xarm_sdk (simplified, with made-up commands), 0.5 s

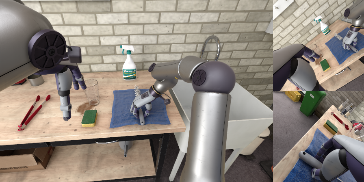R 447 -386 20, 5 -3 -100, 52 86 0, 23, tips 17 31 137, 24 71 138, 5 71 138, -13 70 134. L 382 -89 323, 0 0 -100, -85 52 0, 106, tips 17 12 136, 28 -115 137, 6 -116 138, -18 -116 134. Camera 40 -52 560, 65 -48 -58, -59 -80 0
right.set_servo_cartesian([446.9, -386.0, 19.7, 179.8, 3.1, 148.9])
right.set_gripper_position(186)
right.move_thumb(16.7, 31.3, 137.0)
right.move_index(24.2, 71.2, 138.2)
right.move_middle(5.5, 70.6, 137.8)
right.move_ring(-13.4, 69.5, 134.1)
left.set_servo_cartesian([381.9, -89.1, 322.9, -180.0, 0.0, -121.5])
left.set_gripper_position(850)
left.move_thumb(16.5, 12.1, 135.8)
left.move_index(28.4, -114.9, 137.3)
left.move_middle(5.5, -115.6, 137.8)
left.move_ring(-17.6, -116.1, 133.8)

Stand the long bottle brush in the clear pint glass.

right.set_servo_cartesian([446.9, -385.9, 19.3, 179.8, 3.0, 148.8])
right.set_gripper_position(26)
right.move_thumb(18.1, 54.1, 130.6)
right.move_index(22.9, 55.6, 134.6)
right.move_middle(5.5, 61.5, 135.7)
right.move_ring(-13.1, 61.3, 132.5)
